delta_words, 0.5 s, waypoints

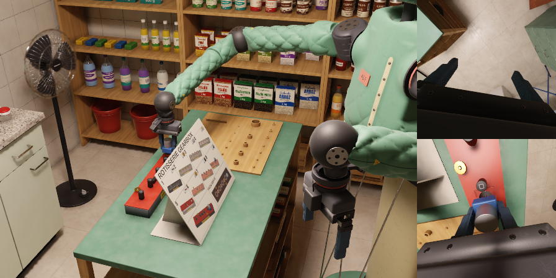R -194 1021 1700, 0 100 1, -95 0 31, 44. L 215 649 730, 0 100 0, 33 0 -94, 110. Base. Camera 1135, -1 50 86, 100 3 0

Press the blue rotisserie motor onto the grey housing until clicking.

R right 2 down 28 cw 1 close 10 L right 0 B500500500
